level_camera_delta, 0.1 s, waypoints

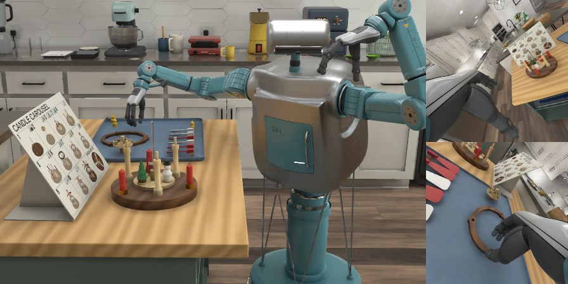R -312 565 2108, 0 100 0, -47 0 -88, 32, tips 15 24 124, 24 71 126, 6 70 126. L 335 246 1410, -24 97 -10, 89 26 38, 96, tips 15 12 123, 21 -106 124, 4 -106 125. Base. Camera 626, 0 30 96, 100 0 0

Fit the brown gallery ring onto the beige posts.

R500524499500500500501t499499500i500499500m500500500 L501499499500499500500 B500500500
